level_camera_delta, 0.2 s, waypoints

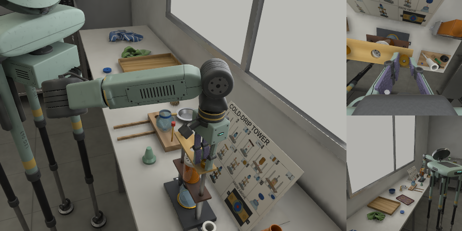R 104 513 528, 1 100 0, 51 0 -86, 23. Base. Camera 785, 2 57 82, 100 -4 0

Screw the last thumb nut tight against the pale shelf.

R500500500500522501511 B500500500
